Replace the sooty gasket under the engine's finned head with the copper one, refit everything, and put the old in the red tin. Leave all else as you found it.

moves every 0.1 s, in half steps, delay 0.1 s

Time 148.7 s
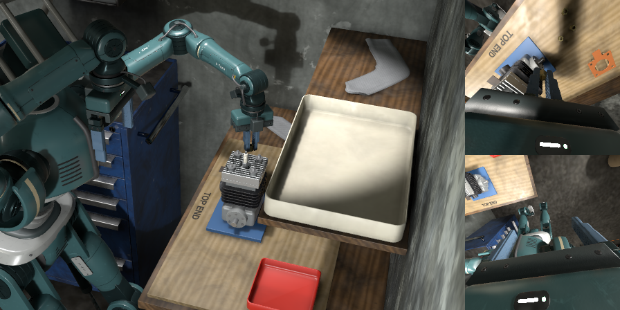C536 R448681503500600499470499405110e390655465 L521769619500600500593500537013e468705671

L484588558500472500500
L484588558500482500500
L486588555
L488584542
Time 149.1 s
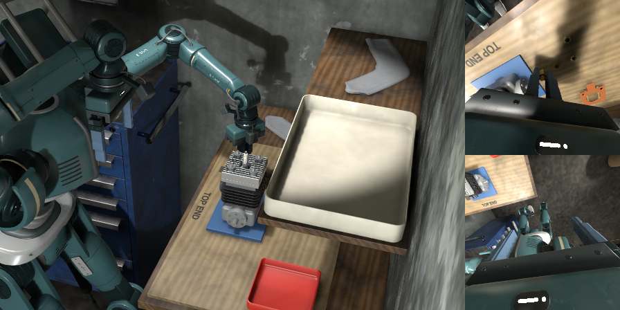C536 R448681503500600499470499405110e390655465 L517788631500600500584500555013e462712677

L493578529
L497556513
L499532502e506516498
L500514500
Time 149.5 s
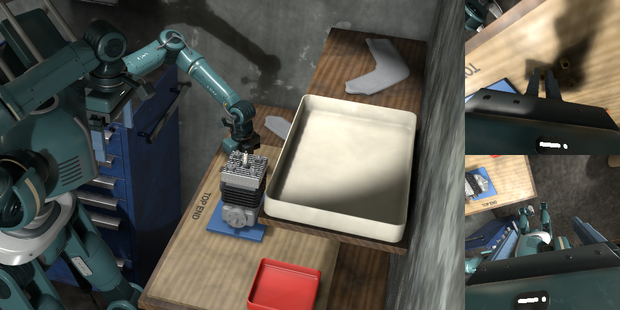C536 R448681503500600499470499405110e390655465 L516804638500600500584500555013e461717678

hold
hold
hold
L500504500500500500515
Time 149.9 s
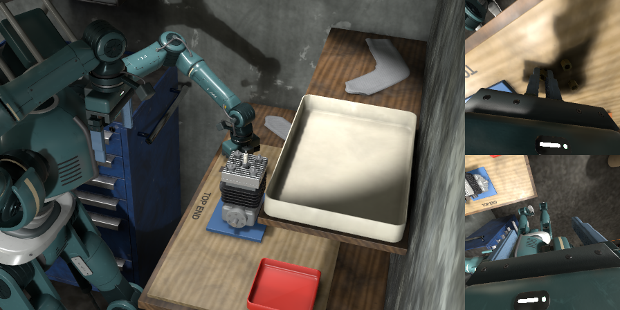C536 R448681503500600499470499405110e390655465 L516806638500600500584500555013e461718678

hold
hold
L498500499
hold
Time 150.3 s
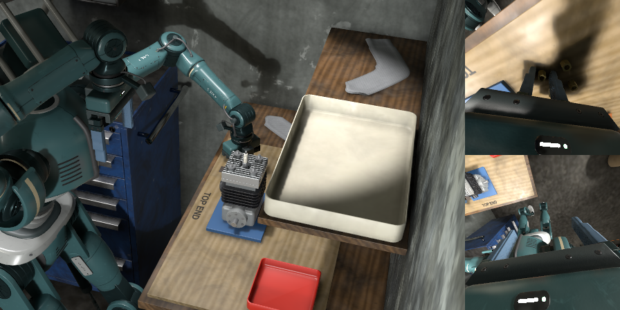C536 R448681503500600499470499405110e390655465 L516806638500600500584500555028e461718678

hold
hold
L499462498
L497424495500498500540
L490410478500488500540
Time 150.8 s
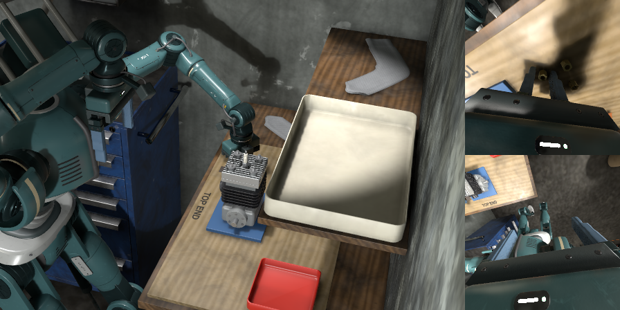C536 R448681503500600499470499405110e390655465 L515803638500600500584500555028e460718679

L482412461500476500540
L479412452501470502540
L477416450501468502540
L474416447500470500540
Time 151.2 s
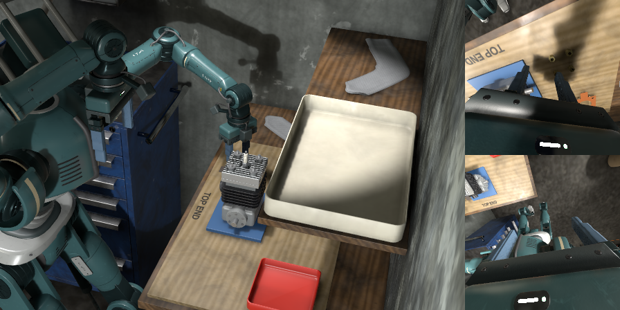C536 R448681503500600499470499405110e390655465 L512783631500600500574500567057e458715680

L474416447500470500540e512470489
L476416448499470502535
L480418445499470502500
L490426439500470500500
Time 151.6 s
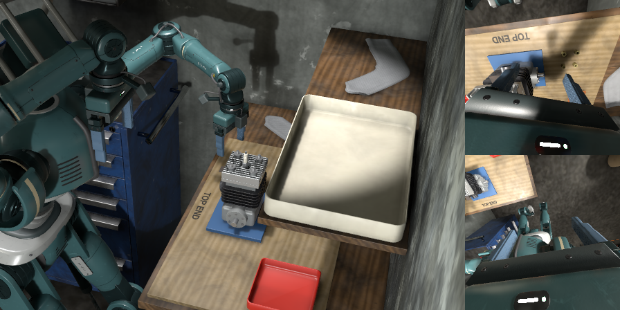C536 R448681503500600499470499405110e390655465 L507765619500600500557500582093e460709678

L504434429500470500500
L527458423499470502500
L549480419499470502500e557458425
L554494428500482500500e551470427
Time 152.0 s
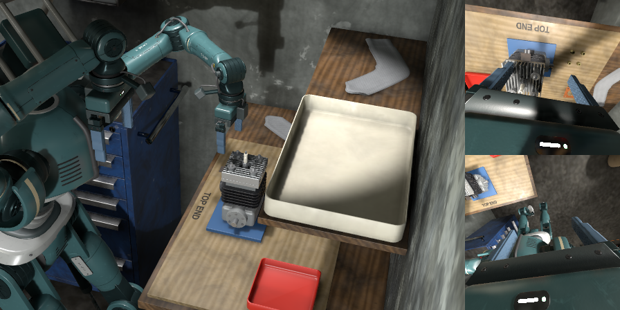C536 R448681503500600499470499405110e390655465 L508751604500600500537500593110e469701668

L547498442e538482440
L528500466e522494465
L510500489
hold
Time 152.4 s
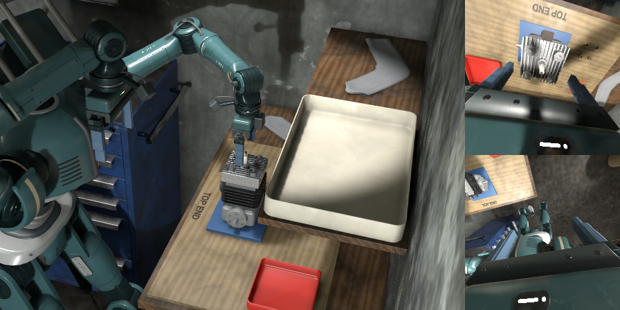C536 R448681503500600499470499405110e390655465 L517750592500600500529500596110e478696655

hold
hold
hold
L500526500
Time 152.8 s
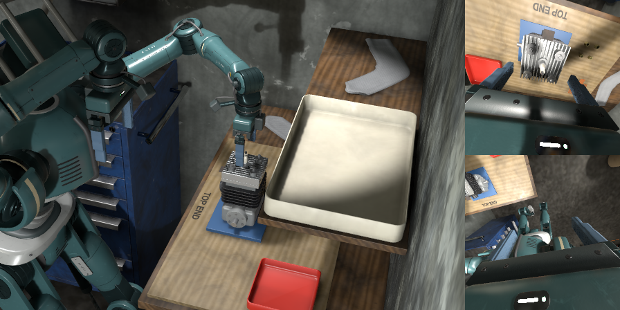C536 R448681503500600499470499405110e390655465 L517750592500600500529500596110e478696655

L502550499
L502562501
L502560501
L500548500
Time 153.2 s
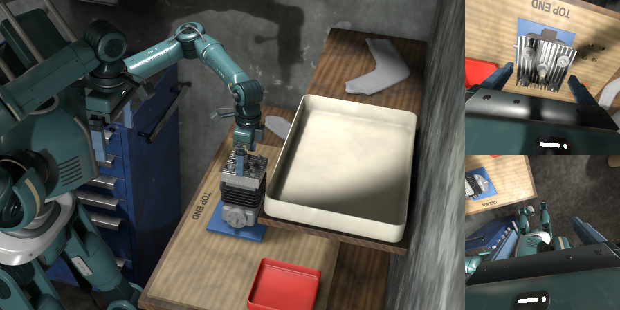C536 R448681503500600499470499405110e390655465 L517760592500600500529500596110e478700656

L499534498
L500518500
hold
hold
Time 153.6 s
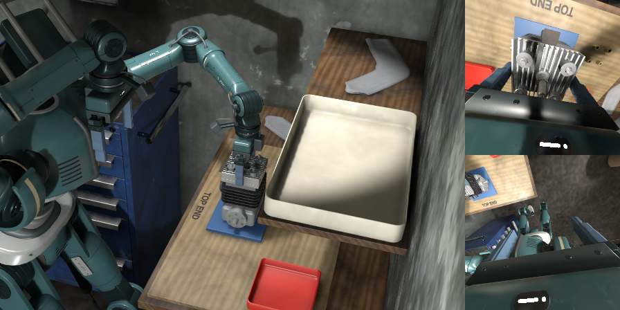C536 R448681503500600499470499405110e390655465 L518767592500600500529500596110e479703656

L500500500500498500460
L500500500500498500460
L500500500500500500460
L500500500500500500490
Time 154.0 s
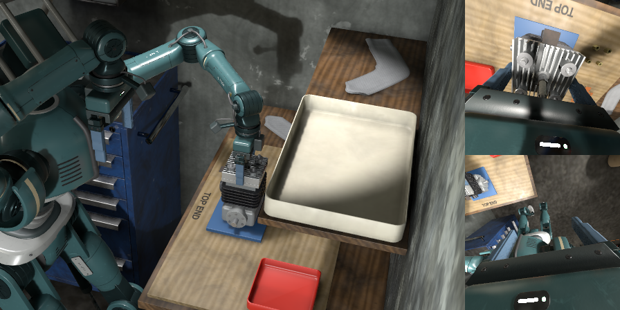C536 R448681503500600499470499405110e390655465 L517767592500600500529500596104e479703656

L500500500500500500490
L500500500500500500490
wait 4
L500482500
L500464500
L500444500
L498434499e493472498
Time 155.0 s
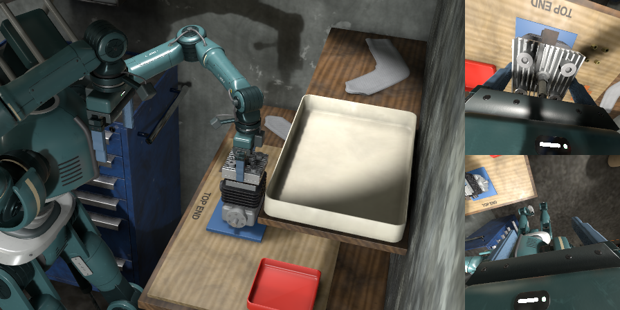C536 R448681503500600499470499405110e390655465 L518762592500600500529500596103e479702656

L497432495e494468493
L493436487
L474450463
L456464435
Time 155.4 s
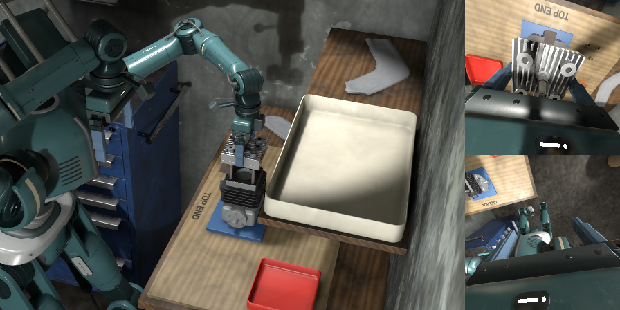C536 R448681503500600499470499405110e390655465 L516749590501600500528500596103e478696655

L443482418
L442500414
L450534426e520494451
L459564438499500502500e521508455
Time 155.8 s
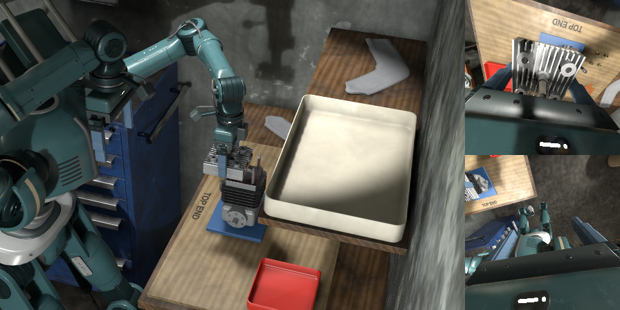C536 R448681503500600499470499405110e390655465 L504747572501600501529499596103e481692645

L466584451e523522461
L473592460e522530465
L473594461e522534459
L474594463e522538457
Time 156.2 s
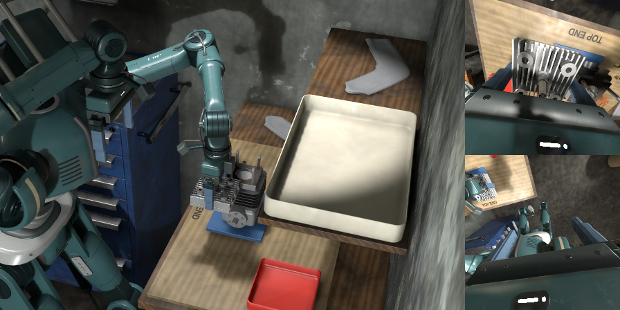C536 R448681503500600499470499405110e390655465 L497766562500600500528500596103e486696636

L473594461e520540451
L476592463e518544450
L477590467e515546453
L480586470e511546456
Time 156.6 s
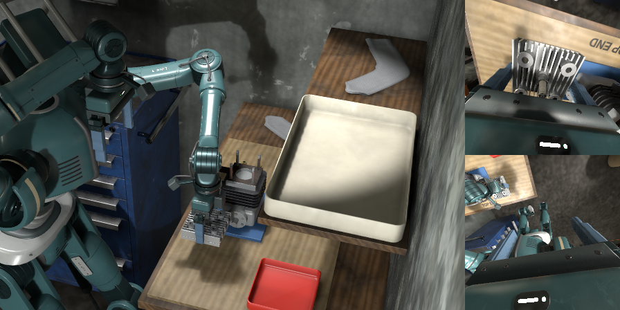C536 R448681503500600499470499405110e390655465 L491787554500600500529500596103e490705625

L487572483e507542465
L494556493e504528482
L500536500
L500520500
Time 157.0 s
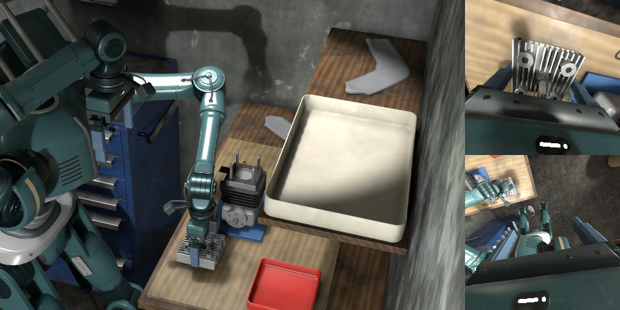C536 R448681503500600499470499405110e390655465 L489803551500600500529500596103e492714618

hold
hold
hold
L500502500498500501510
hold
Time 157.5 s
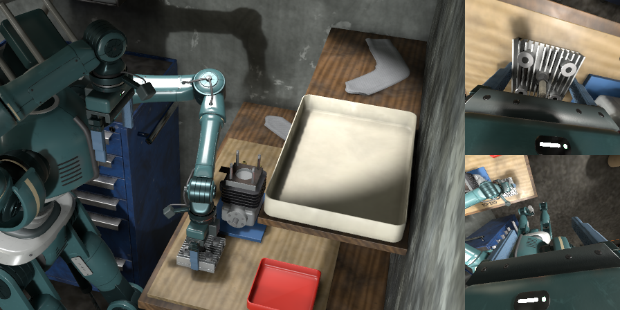C536 R448681503500600499470499405110e390655465 L489804551500600501529499596103e492715617

hold
L501500502
hold
L500500500
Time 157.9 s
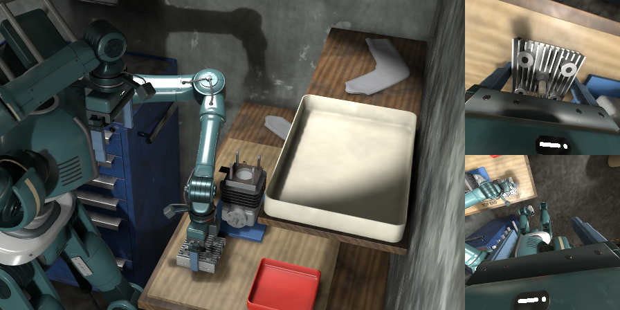C536 R448681503500600499470499405110e390655465 L489805551500600500529500596110e492715617

hold
hold
L500460500
L501420502500500500460
L499400504500500500460
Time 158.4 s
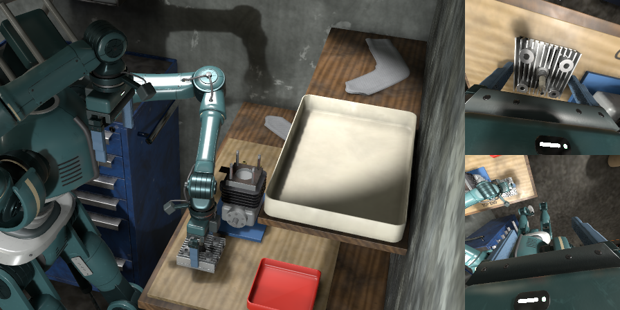C536 R448681503500600499470499405110e390655465 L489799551500600499529500596110e492714618

L498400515500500500460
L497416544498500494460
L499434575496500486460e474452581
L501442591496500485461
